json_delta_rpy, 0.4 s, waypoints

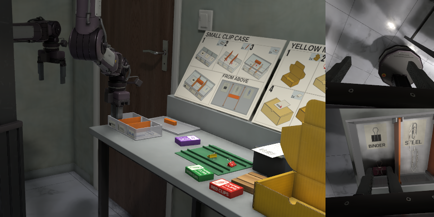R 376 -96 825, -1 0 -100, -43 -91 0, 25. L 432 280 932, 0 0 -100, 0 -100 0, 110. Base. Camera -912 -1031 1274, 84 48 -24, 50 -86 4

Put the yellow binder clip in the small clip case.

{"right": {"position": {"x": -0.1, "y": -0.1, "z": 0.1}, "rotation": {"roll": 0.0, "pitch": -0.1, "yaw": 0.0}, "grip": 0.37}, "left": {"position": {"x": 0.0, "y": 0.0, "z": -0.1}}, "base": {"forward": -0.1, "left": -0.1, "turn_left": 0.0}}
